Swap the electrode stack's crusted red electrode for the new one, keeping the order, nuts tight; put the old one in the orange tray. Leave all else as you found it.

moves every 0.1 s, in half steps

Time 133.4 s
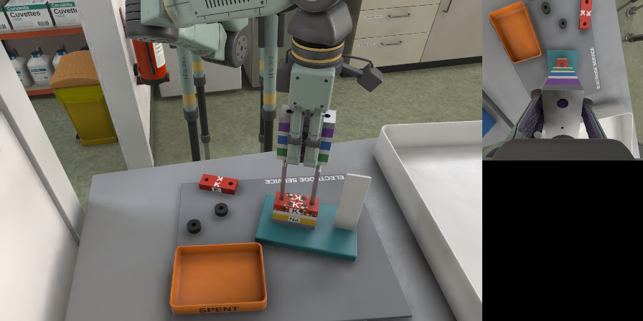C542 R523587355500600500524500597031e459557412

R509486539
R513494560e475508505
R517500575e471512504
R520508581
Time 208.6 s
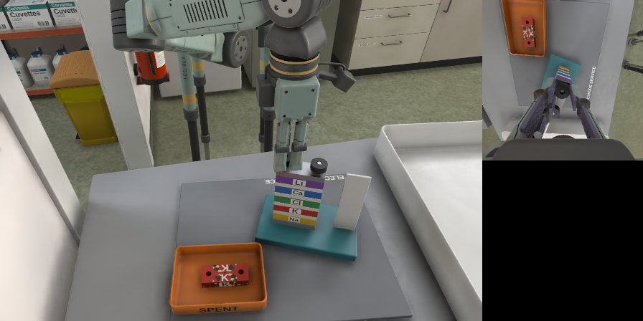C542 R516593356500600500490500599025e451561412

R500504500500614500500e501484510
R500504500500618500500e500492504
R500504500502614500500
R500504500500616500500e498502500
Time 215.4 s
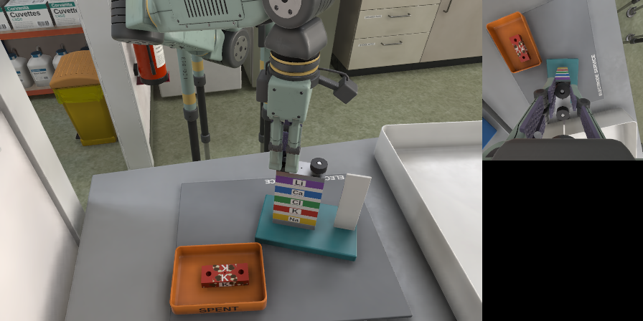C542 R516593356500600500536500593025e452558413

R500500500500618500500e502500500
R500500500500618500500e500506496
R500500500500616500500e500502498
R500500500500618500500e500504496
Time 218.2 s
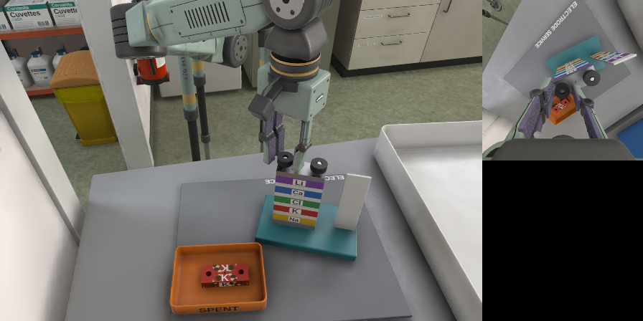C542 R516593355500600500578500437034e452565410

R500502500500382500500
R500500500500384500500
R500500502500380500500e500502500
R500500500500382500500
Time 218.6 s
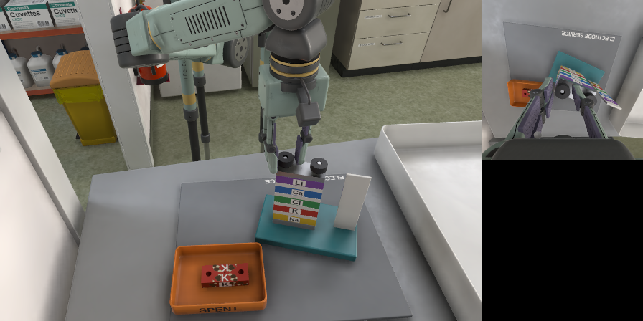C542 R516593355500600500597500526034e452568408

R500500500500384500500e500496502
R500500500500382500500e498496502
R500500500500382500500
R500500502500382500500e500502500
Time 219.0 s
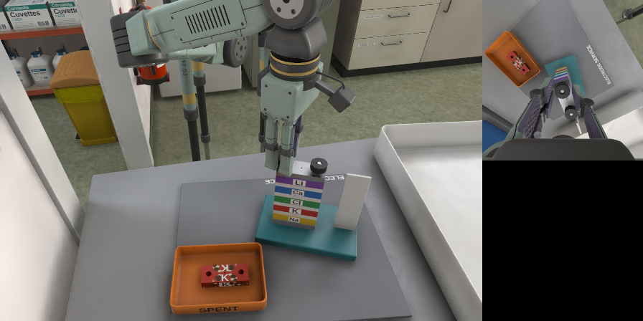C542 R516593356500600500545500589034e452568408

R500502500500384500500e500498502
R500500500500384500500
R500498500500382500500e500496502
R500500500500380500500
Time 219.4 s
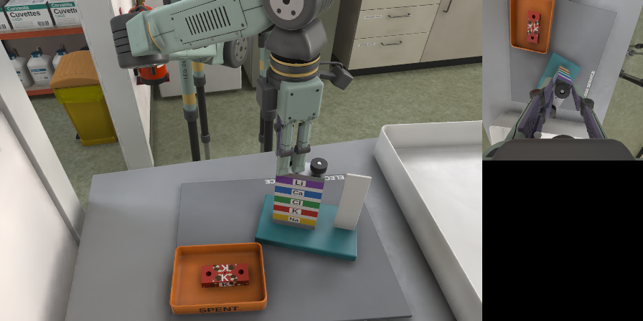C542 R516593355500600500464500593034e452568408

R498498500500380500500e500504498
R500500500500382500500e500498500
R500500498500380500500e500496502
R500500500500382500500e500500500
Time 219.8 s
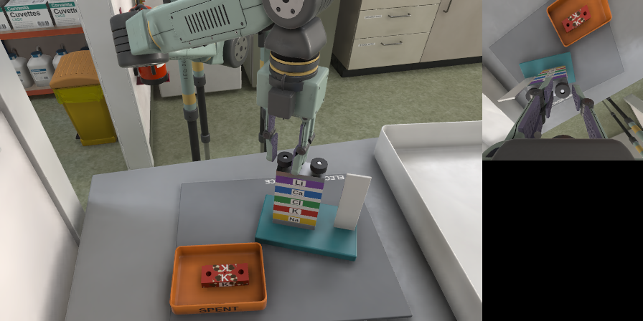C542 R516593355500600500411500545034e452568408

R500502500500384500500e500496502
R500502500500382500500
R500500500500380500500
R500500500500388500500
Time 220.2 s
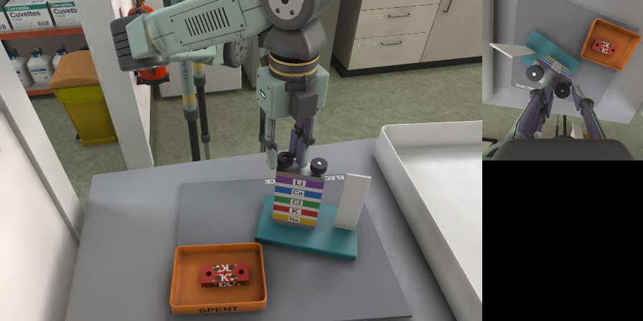C542 R516593355500600500410500456034e452569407

R500500498500426500500
R500500500500470500480
R500498500500496500500
R500500500500510500500
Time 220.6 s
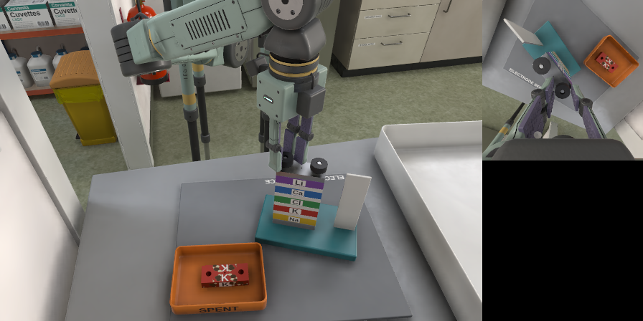C542 R516593355500600500422500438028e452571407

R500500500500548500500
R500500500500590500500
R500500500500614500500
R500500500500618500500
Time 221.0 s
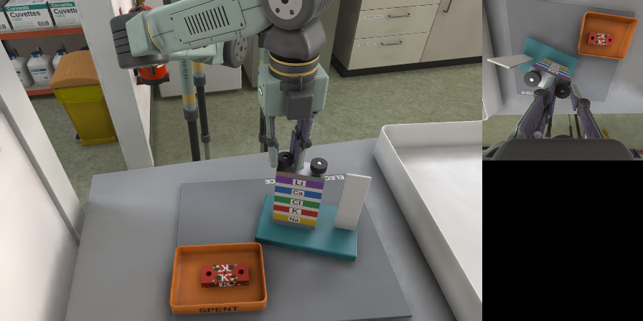C542 R516593355500600500400500494025e452568408

R500500500500618500500
R500500500500620500500e498468518
R500500500500620500500
R500500500500618500500
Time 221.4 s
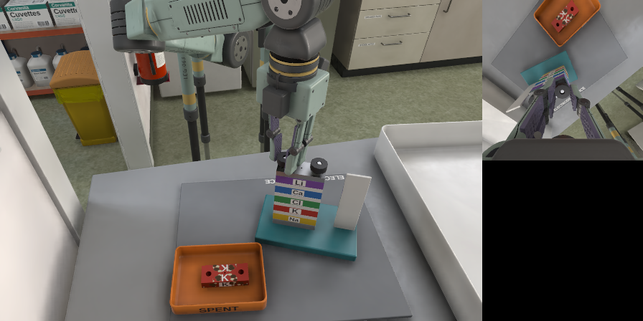C542 R516593356500600500429500570025e451563411

R500500500500618500500
R500500500500620500500e501484508
R500500500500618500500e500494502
R500500500500620500500
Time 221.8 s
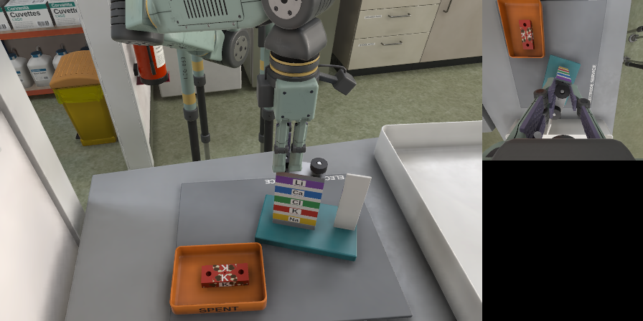C542 R516593356500600500505500600025e451559413

R500500500500618500500e502500500
R500500500500620500500e502504498
R500500500500618500500e500508496
R500500500500616500500
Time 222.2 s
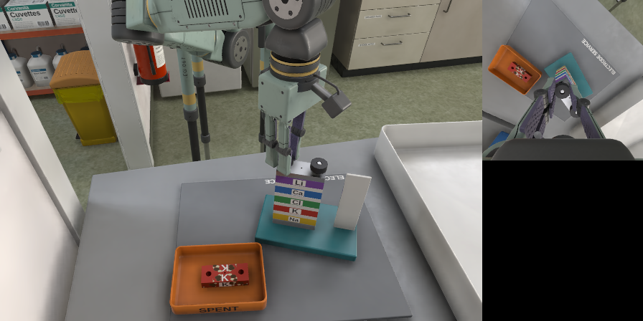C542 R516593356500600500571500570025e452559413

R500500500500616500500e500502498
R500500500500618500500
R500500500500618500500e499508496
R500500500500620500500
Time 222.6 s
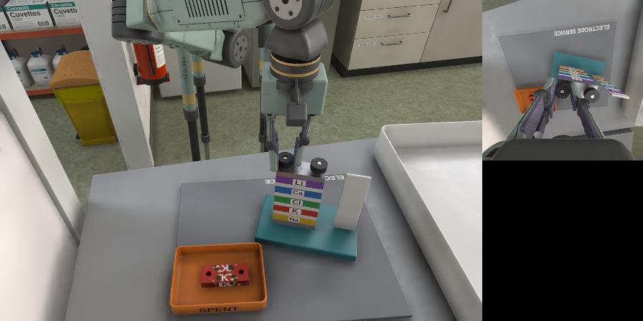C542 R516593355500600500599500484025e452559413

R500500500500618500500e500502498
R500500500500618500500e500500500
R500500500500616500500e498506498
R500500500500620500500e498502500
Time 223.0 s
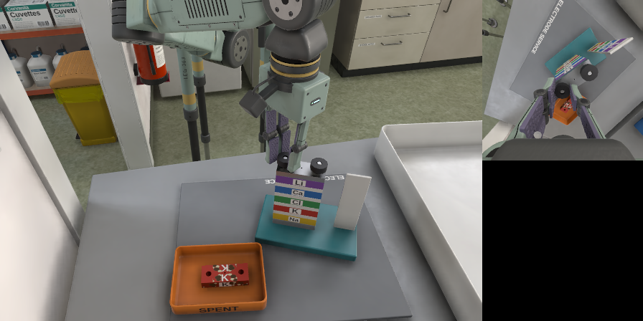C542 R516593355500600500563500422025e452559413

R500500500500618500500
R500500500500618500500e500498502
R500500500500618500500
R500500500500610500500e501488508
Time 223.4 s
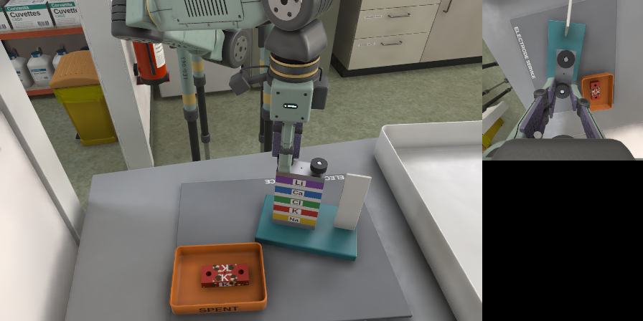C542 R516593355500600500475500403025e452558414

R500500500500574500500
R500500500500528500500
hold
hold
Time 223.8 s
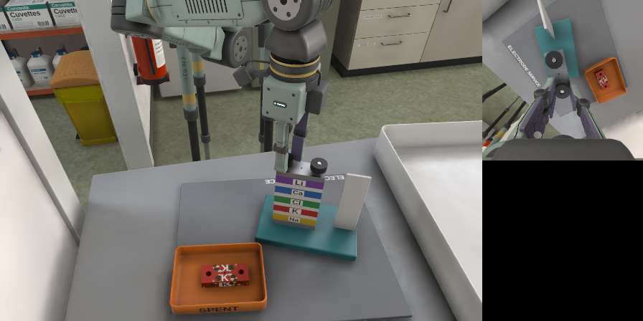C542 R516593355500600500455500411025e452556415

R500500500500500500510
R500500500500492500509
R500500500500452500500
R500500500500410500500
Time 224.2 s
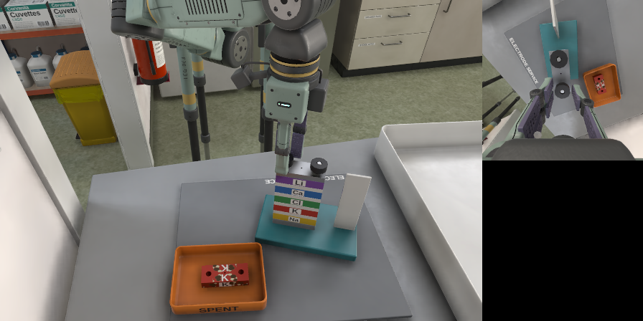C542 R516593355500600500474500403034e452557414

R500502500500388500500
R500500500500382500500
R502500500500380500500
R502500500500380500500
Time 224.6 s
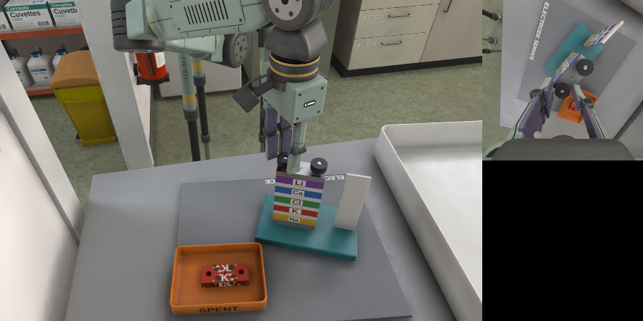C542 R516593355500600500545500411034e452562411

R500502500500380500500e500532484
R500500500500382500500
R500500500500382500500
R500500500500384500500e500504498
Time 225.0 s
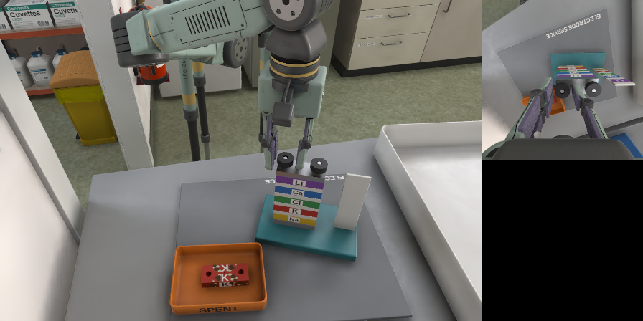C542 R516593355500600500596500473034e452568408

R500500502500380500500
R500500502500384500500
R500500500500382500500e498498502
R500500500500382500500
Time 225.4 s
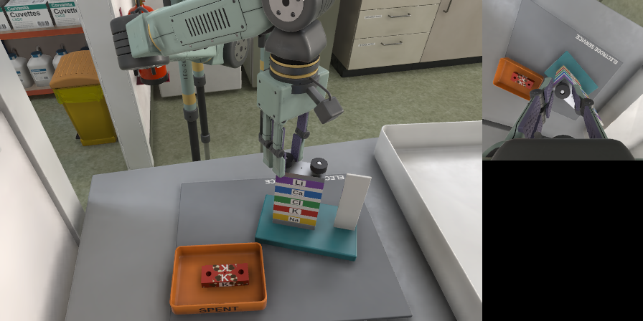C542 R516594355500600500578500562034e452569408

R500498502500382500500e500498502
R500502500500380500500e500496502
R500500498500382500500
R500500500500380500500e500494502
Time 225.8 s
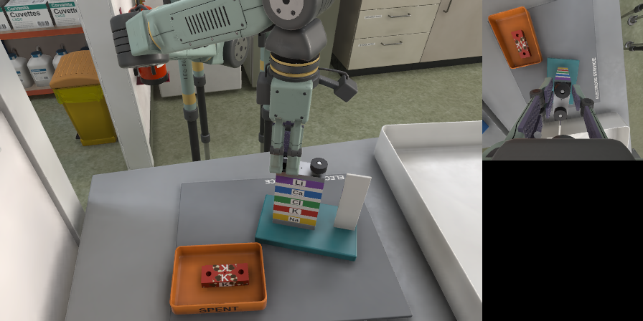C542 R516593356500600500506500600034e452568408

R500502500500380500500e498496504
R498500500500384500500
R498498500500382500500e500504498
R500500500500382500500e500498502
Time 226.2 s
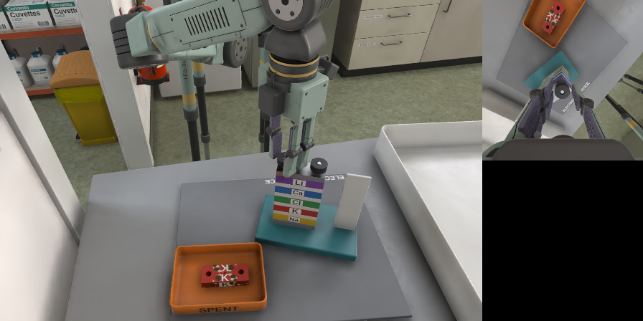C542 R516593355500600500430500572034e452569408

R500500500500380500500
R500500500500380500500e500496502
R500500498500380500500
R500500500500382500500
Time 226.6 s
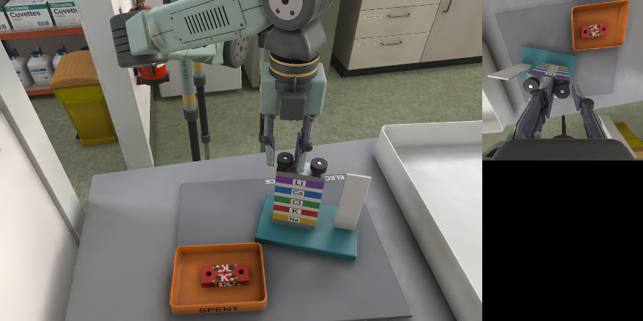C542 R516593355500600500400500496034e452568408

R500502500500382500500
R500500500500388500500
R500500500500430500500
R500500500500470500480
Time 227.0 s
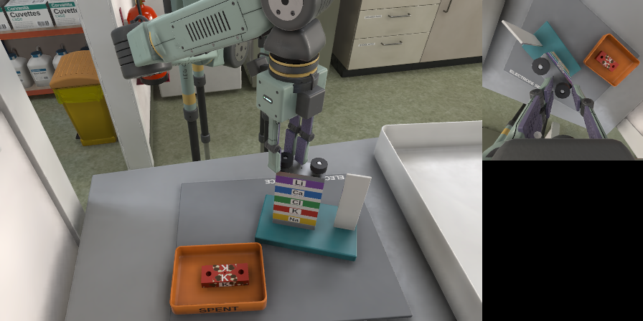C542 R516594355500600500422500438034e452572406

R500500500500496500500
R500500500500510500500
R500500500500548500500
R500500500500590500500e497476512
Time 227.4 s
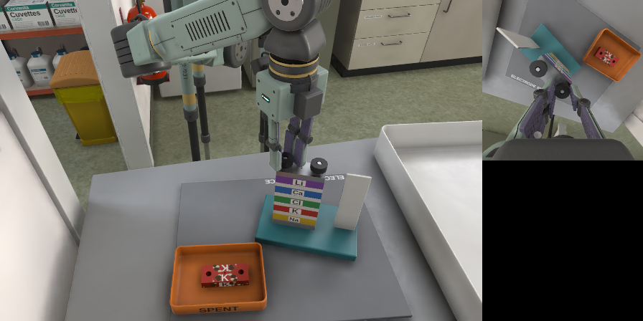C542 R516594355500600500411500455025e452572406

R500500500500614500500
R500500500500618500500
R500500500500620500500
R500500500500618500500
